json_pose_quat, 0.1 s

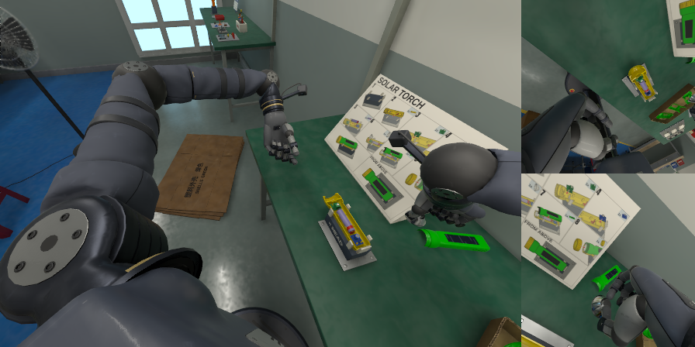R 500 -102 162, 0 0 -100, 81 -59 0, 4, tips 18 32 107, 19 58 108, 6 44 69, -9 41 61, -21 40 55. L 463 200 199, -59 -81 -1, 0 -1 100, 5, tips 15 -33 124, 15 -62 125, 6 -44 74, -10 -40 66, -21 -39 60. Base. Head 37 48. Camera 113 47 545, 53 40 -74, 60 -80 0
{"right": {"position": [0.500, -0.102, 0.162], "rotation": [0.001, 0.891, 0.455, 0.001], "gripper": 0.004, "thumb": [0.018, 0.032, 0.107], "index": [0.019, 0.058, 0.108], "middle": [0.006, 0.044, 0.069], "ring": [-0.009, 0.041, 0.061], "little": [-0.021, 0.040, 0.055]}, "left": {"position": [0.463, 0.200, 0.199], "rotation": [0.669, 0.674, -0.220, -0.221], "gripper": 0.005, "thumb": [0.015, -0.033, 0.124], "index": [0.015, -0.062, 0.125], "middle": [0.006, -0.044, 0.074], "ring": [-0.010, -0.040, 0.066], "little": [-0.021, -0.039, 0.060]}, "base": [0.000, 0.000, 0.000], "head": [0.644, 0.839]}

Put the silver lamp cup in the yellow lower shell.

{"right": {"position": [0.500, -0.101, 0.162], "rotation": [0.002, 0.891, 0.455, 0.001], "gripper": 0.000, "thumb": [0.018, 0.035, 0.106], "index": [0.019, 0.055, 0.107], "ring": [-0.010, 0.041, 0.061], "little": [-0.020, 0.040, 0.056]}, "left": {"position": [0.462, 0.201, 0.199], "rotation": [0.670, 0.674, -0.219, -0.220], "thumb": [0.015, -0.032, 0.124]}, "base": [0.000, 0.000, -0.035]}
